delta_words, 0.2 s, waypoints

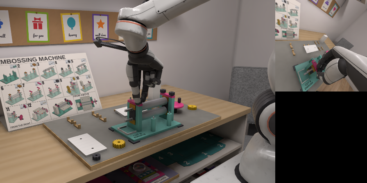R 7 258 842, 0 100 4, 30 -3 95, 12, tips 18 51 176, 34 82 177, 9 86 178, -15 61 79, -31 60 72. Base. Camera 415, 0 27 96, 100 -2 0

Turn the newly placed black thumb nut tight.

R right 1 tipaway 0 close 12t505510497i499496498m500495497r501500500l501500500 B500500500
